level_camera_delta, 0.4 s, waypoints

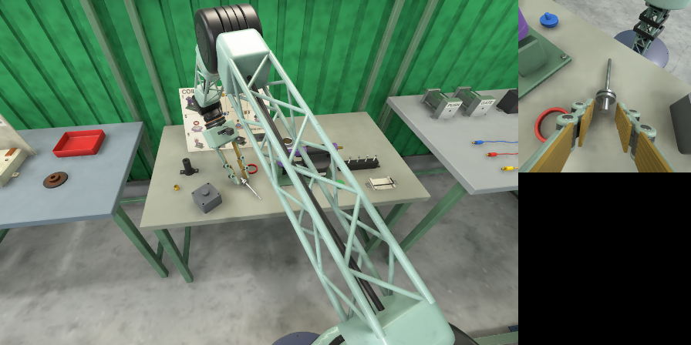R -83 784 704, 38 81 -45, -76 0 -65, 40. Camera 815, 0 73 68, 100 0 0

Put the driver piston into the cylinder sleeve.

R500499501500499501468
